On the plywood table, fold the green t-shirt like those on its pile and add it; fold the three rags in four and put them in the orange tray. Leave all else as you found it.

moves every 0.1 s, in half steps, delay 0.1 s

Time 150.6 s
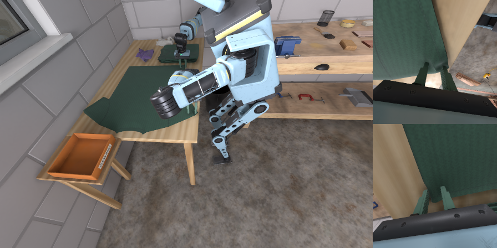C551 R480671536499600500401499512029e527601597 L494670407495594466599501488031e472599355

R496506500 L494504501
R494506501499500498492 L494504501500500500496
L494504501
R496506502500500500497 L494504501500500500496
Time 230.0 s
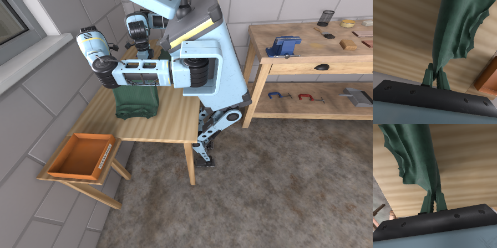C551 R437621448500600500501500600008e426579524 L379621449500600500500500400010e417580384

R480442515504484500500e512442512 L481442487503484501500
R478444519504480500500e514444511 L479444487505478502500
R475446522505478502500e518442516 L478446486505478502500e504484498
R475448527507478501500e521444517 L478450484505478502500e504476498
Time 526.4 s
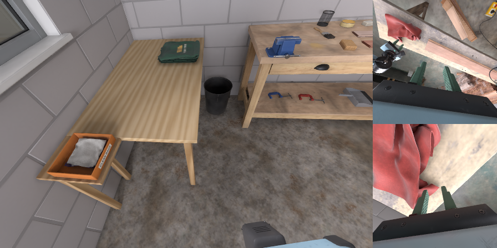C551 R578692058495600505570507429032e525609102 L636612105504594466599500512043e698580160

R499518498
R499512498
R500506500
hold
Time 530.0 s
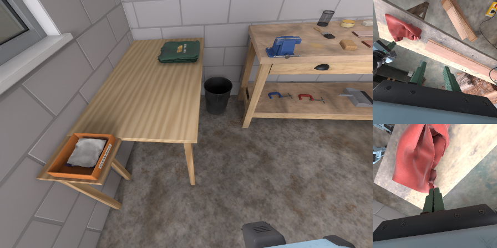C551 R575676064498600499571501430001e509597094 L636611105504594466599500512043e698580160

R498468510494500496500e480470494
R499476507497500497500
R501484506499500498500
R502492504499500498500
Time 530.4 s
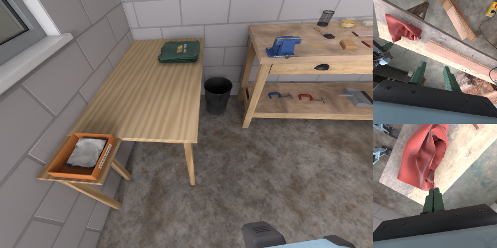C551 R574670066501600495571496430001e504591093 L636611105504594466599500512043e698580160

hold
R500500500
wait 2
R501484502498500501500 L499500498501496502500
R502466504497500499500 L498500496502490504500
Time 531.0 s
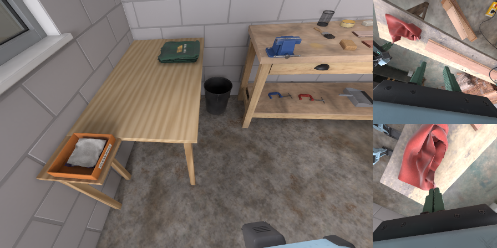C551 R575669066501600495571496430001e504590093 L636611105504594466599500513043e698580160

R500446504497500499500 L500500496504484505500
R500434504497500499500 L499500494505480507500
R501428506496500500500 L499500492505478507500
R501428508496500500500 L496500491503478507500
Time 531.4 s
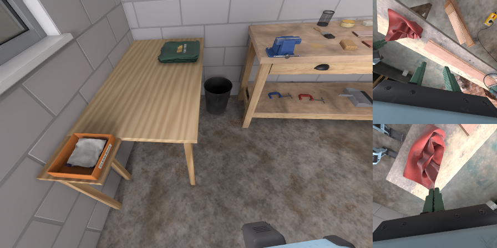C551 R575656067502600492571493430001e501584093 L636611103504595470597504525043e697580158

R501428506496500500500 L496500491503478507500
R500430504496500500500 L496500491505478507500
R501428502495500498500 L495500489506476508500
R501430502495500498500e490456507 L495502489504476509500
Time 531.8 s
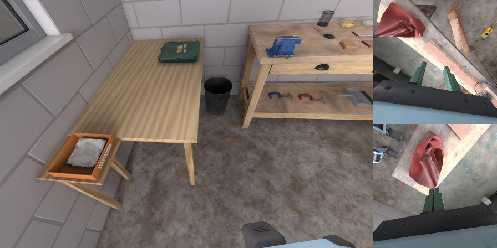C551 R575641069502599489571490430001e499575093 L635611101504596473591508541043e696580155

R501432502495500498500e494458507 L495502489503476512500
R499434503496502500500e492462508 L494500487505478515500
R497434499496502500500e492466508 L494502487504478520500
R495436498495502498500e489464509 L492502486503478523500
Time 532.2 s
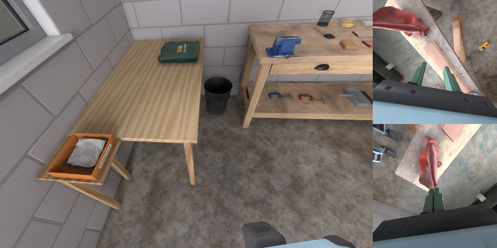C551 R575626069503599485570487430001e497566094 L634612099498597477581515557043e695581153

R494438501495504498500 L492504486502478523500
R492438501495504498500 L489506485502478523500
R491438500495502498500 L489504485501478522500
R488442499496502500500 L486506484503478521497
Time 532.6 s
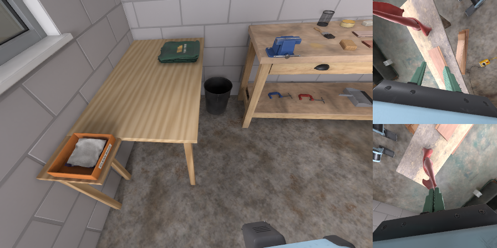C551 R573612069505598481569483429001e495559096 L632613095485596477567527570043e696583155

R487444499496502500500 L486506484503478523500
R487442499495502498500 L486506484502478523500
R487444499495502498500 L486506484502478523500
R485446500495504498500 L486506484503478523500
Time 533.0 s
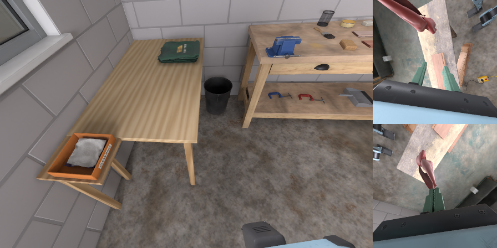C551 R570600069505597477567480429001e492553099 L629614092473593475549535580040e697585156

R484450498495504498500 L486508484503478521500
R484452498495502498500 L485506485503478523500
R482454499496502500500 L485506485506482524500e503504507
R479454498496504500500 L485506485509488526500
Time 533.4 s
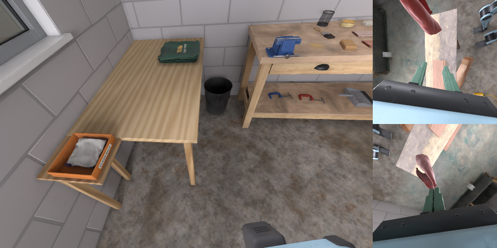C551 R567589069506596473566476428001e489548101 L626615089462589473529539587040e697587157

R478454494496504500500 L485506485509490526500
R475458493496502500500 L485506485510490528500
R472458491496502500500e479478516 L485506485512490527500
R467458489496502500500 L485508485512490527500
